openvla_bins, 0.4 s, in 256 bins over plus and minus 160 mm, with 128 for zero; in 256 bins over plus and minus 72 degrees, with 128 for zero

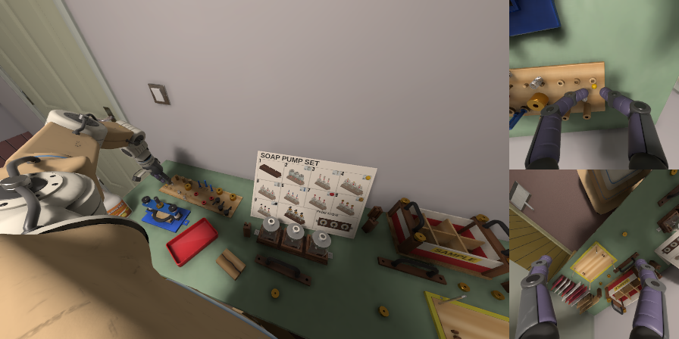R 409 244 127, 0 74 67, -38 -62 69, 126, tips 0 -74 146, 0 74 147. L -426 58 810, 8 61 79, -91 -28 31, 17, tips 0 17 146, 0 -16 146. Base. Head 38 42. Camera 623, 0 -74 -67

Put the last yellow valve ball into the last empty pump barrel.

128 128 128 128 128 128 255 128 128 128 128 128 128 128 136 134 128 127 127 34 128 128 128 128 128 128 128 128 128 128 128
